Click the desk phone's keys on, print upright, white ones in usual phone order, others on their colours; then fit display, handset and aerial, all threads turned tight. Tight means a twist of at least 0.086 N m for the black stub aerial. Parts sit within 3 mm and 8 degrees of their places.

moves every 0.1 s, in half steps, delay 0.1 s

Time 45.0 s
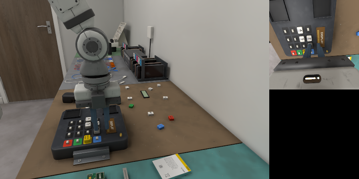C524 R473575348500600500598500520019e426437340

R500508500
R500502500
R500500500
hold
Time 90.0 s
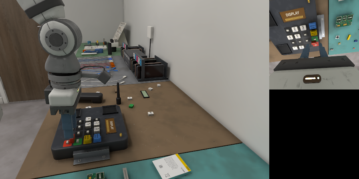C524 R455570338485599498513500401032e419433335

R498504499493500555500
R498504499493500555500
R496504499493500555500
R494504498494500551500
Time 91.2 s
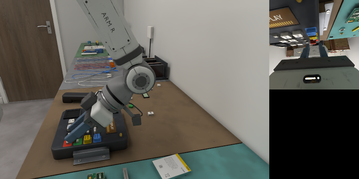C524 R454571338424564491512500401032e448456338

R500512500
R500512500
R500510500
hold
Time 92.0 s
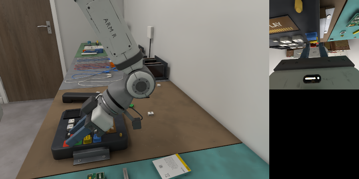C524 R454574338424564491512500401032e450458338

hold
hold
R500498500500500500494
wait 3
R498490499
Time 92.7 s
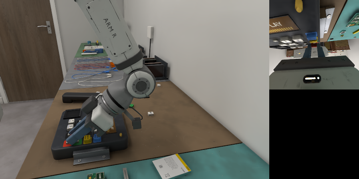C524 R454574338424564491512500401019e450458338

R499480502501500498500
R501474509502500488500
R502474518504500476500
R505480540505498462500
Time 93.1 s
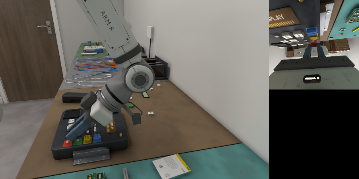C524 R454570339428569491512500401019e443451339

R509488563508498450500
R512494583509496446500
R513498592511494447500
R513504594510494444500
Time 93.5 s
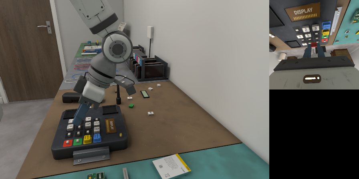C524 R456568351453588494515501401019e431441343

R512510590509496446500
R511514570508496454500
R508520550507496464500
R504524529504498478500
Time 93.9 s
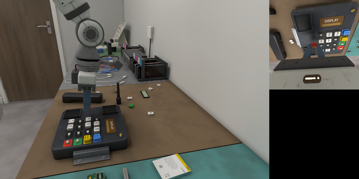C524 R459571370493600499520500402019e417434351

R502522513502500490500
R501518503
R500512500
hold
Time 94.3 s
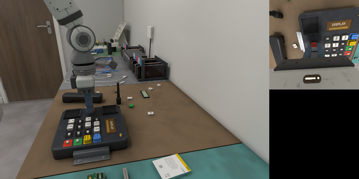C524 R459575373500600500520500402019e418435353

R500502500
hold
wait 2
R500502500500500500510
R500502500500500500507
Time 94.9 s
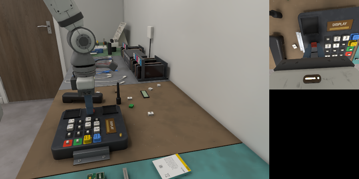C524 R459576373500600500520500402019e419435354

hold
hold
hold
hold
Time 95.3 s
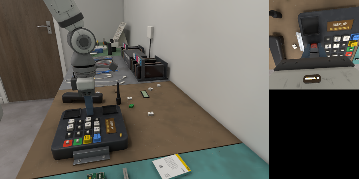C524 R459576373500600500520500402026e419435354

R500500500500500500490
hold
hold
R500500500500500500494
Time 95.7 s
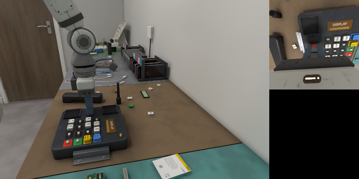C524 R459576373500600500520500402019e419435354

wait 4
R500486500
R499474496
R494470481
R492474459
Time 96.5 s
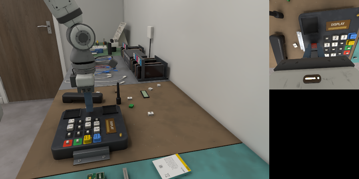C524 R459572371500600500520500402019e416433351

R487480425
R482486398
R480496386
R481502389
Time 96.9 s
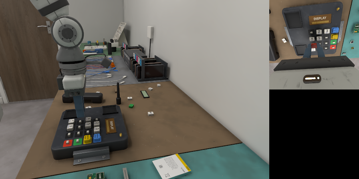C524 R455569352500600501520501402019e411429341

R484508409
R488512432
R493516459
R497514480
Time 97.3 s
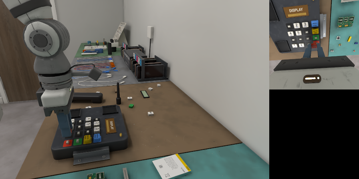C524 R452571337500600500520500402019e411428335

R500508494
hold
hold
hold
R499506502
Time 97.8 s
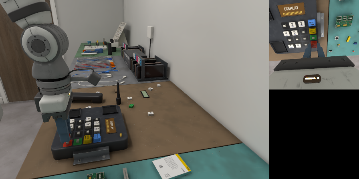C524 R452572336500600500520500402019e413429334

R499512502
R499512502
R500510500
R500508500
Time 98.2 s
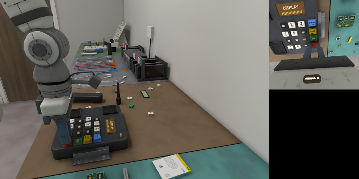C524 R452575336500600500520500402019e415431334

R500508500
hold
R500504500
hold
hold
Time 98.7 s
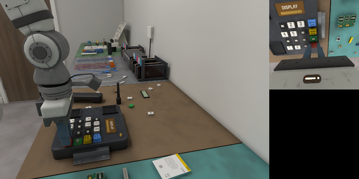C524 R452575336500600500520500402019e416431334

R500504500500500500510
R500504500500500500504
R500498500
R500488500
R497484508
R494492523
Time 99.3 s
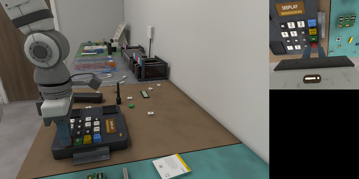C524 R452574336500600500520500402023e415430334

R494502528
R498510516
R499518502
R501526498
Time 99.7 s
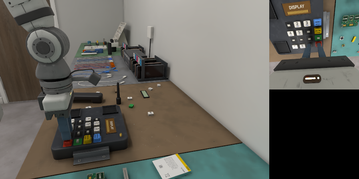C524 R451574341500600500520500402023e415430336

R500530500
hold
R500522500
R500508500
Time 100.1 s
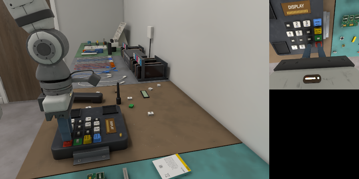C524 R451575340501600499520498402023e416431337

R500502500
R500500500
hold
hold
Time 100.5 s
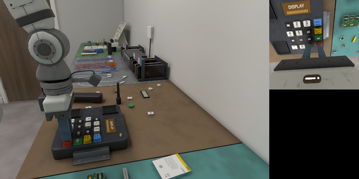C524 R451575340500600500520500402023e415431336

R506490502
R512482509500496500509
R532482524500480500500
R556486539500462500500
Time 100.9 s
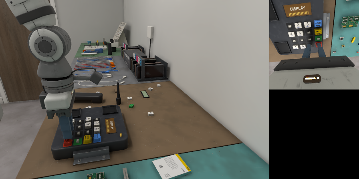C524 R453573341500600500521500402023e414430336

R583490558500448500500
R600494570500438500500
R608498577500434500500
R610498578500434500500
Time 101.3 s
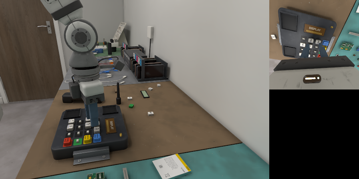C524 R469570353500600500554500416032e420434342

R610500578501434498500
R610504578503434499500
R605512574503434499500
R595518566501434498500
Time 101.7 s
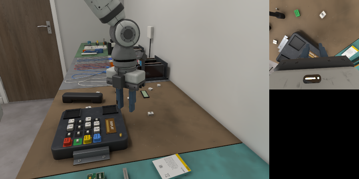C524 R496571372499600500591501458032e436447353

R575524553501436498500
R554530539501438498500
R533530520501454498500
R514524507500472500500
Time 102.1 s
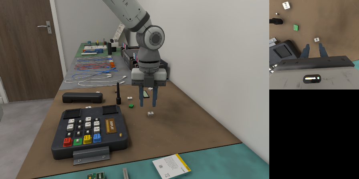C524 R509576382500600500600500499032e444456357

R504512501501488498500
hold
R500500500500500500500
hold
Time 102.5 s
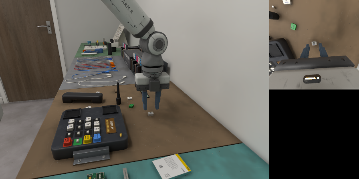C524 R511579383500600500599500512032e446459358

R500500500
hold
hold
hold
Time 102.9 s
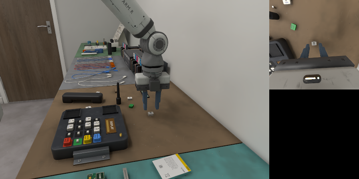C524 R511579383500600500599500512032e446459358

R498498499
hold
hold
hold
R500514500500498500500
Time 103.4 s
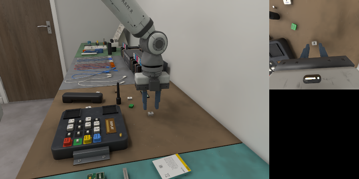C524 R511579383500600500599500512032e446459358

R500526500
R500528500500498500500
R500522500
hold
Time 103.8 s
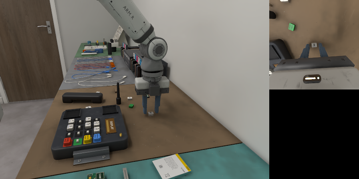C524 R511584383500600500599500513032e448461359

R500504500
R500500500500500500484
hold
R500498500
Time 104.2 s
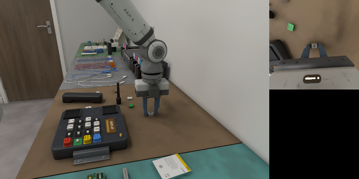C524 R511585383500600500599500513021e448462359

hold
R500498500501500498494
R500500500
R500500500500500500500
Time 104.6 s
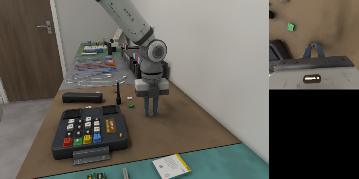C524 R511585383500600500599500513019e448462359

hold
hold
hold
R498486499
R496472499500504500500
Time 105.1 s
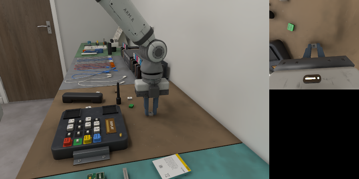C524 R511585383500600500599500513019e448462359

R484456492500520500500
R468448482500538500500
R440448466500552500500
R413456453499562502500
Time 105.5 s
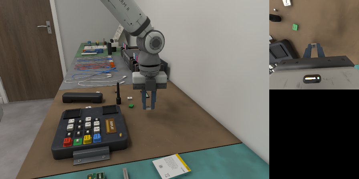C524 R506575380501600500600499494019e440451356

R396470445499566502500
R391484442499566502500
R390496441501566503500
R391500442502568501500
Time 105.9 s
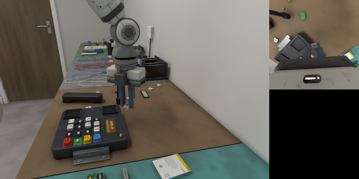C524 R487570370501600500588500453019e429441350

R397502444500568500500
R404504448499566502500
R422508457499566502500
R439510467499564502500
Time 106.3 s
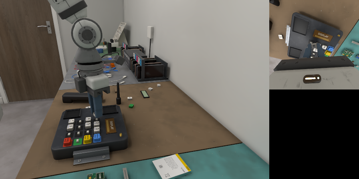C524 R463570357501600500549500413019e416431343

R461510479499546502500
R477510487500528500500
R491506495500514500500
R498502499
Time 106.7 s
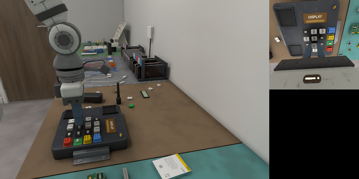C524 R455572352500600500520500402019e414431342

hold
hold
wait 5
R501506498
R501512498
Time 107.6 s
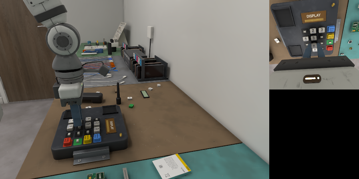C524 R455573353500600500520500402019e415431342

R501514498
R500510500
R500508500
R500508500
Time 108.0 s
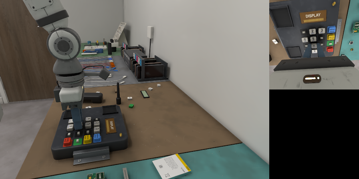C524 R455575352500600500520500402019e418432343

R500506500
hold
hold
R500504500500500500510
R500504500500500500504
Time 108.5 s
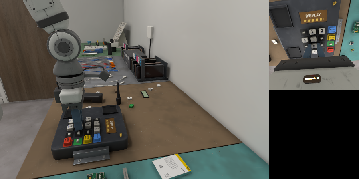C524 R455576352500600500520500402019e418432343

R500498500
R500486500
R497480508
R496488524
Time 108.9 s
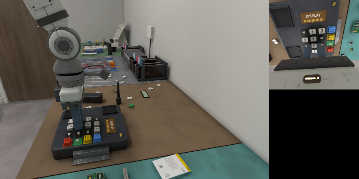C524 R455574353500600500520500402023e416431343

R497502526
R498510516
R499518504
R500526500
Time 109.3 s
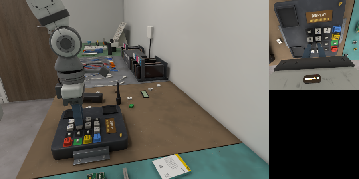C524 R455574356500600500520500402023e416432345

R500532500
hold
R500522500
R500508500
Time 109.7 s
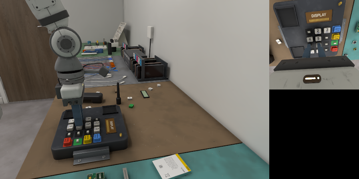C524 R455575356501600499519498402023e417432345

R500502500
R500500500
hold
hold
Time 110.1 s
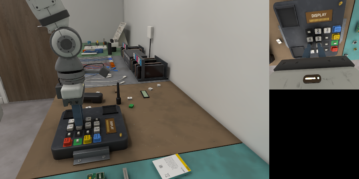C524 R455575356500600500520500402023e416432345

R504492501
R513482505500500500509
R533480510500508500500
R555486518500516500500
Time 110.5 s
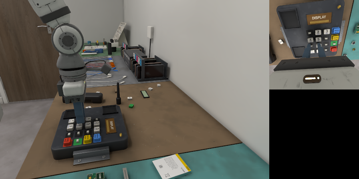C524 R458572357500600500517500402023e415432344

R578492530502522501500
R591494543502524501500
R592496557500526500500
R587498570500526500500
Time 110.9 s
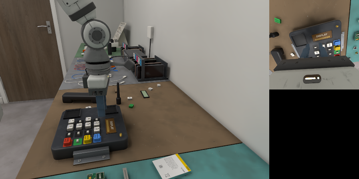C524 R476570366500600500500500400032e424437349

R576502585501526498500
R561506595501526498500
R544512595500528500500
R531518590500528500500
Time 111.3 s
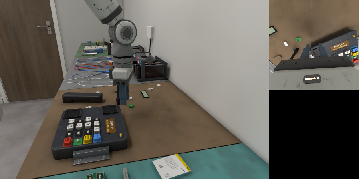C524 R490572386500600500480499402032e432446359

R521526571501526498500
R513530552503524499500
R507528528503518499500
R504522512500512500500
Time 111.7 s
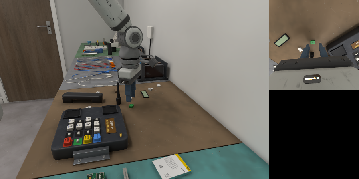C524 R493578398500600500463500407032e436452366

R501510504
hold
hold
hold
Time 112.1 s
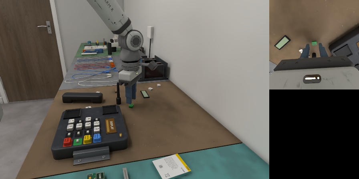C524 R493579398500600500461499408032e437453367

R501514498
R501526498
R501528498
R500522500
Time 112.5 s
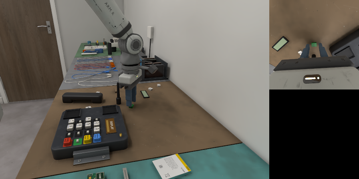C524 R494583398500600500461499408032e439456368

R500512500503498499500
hold
R498498499500500500500
R498498499500500500484
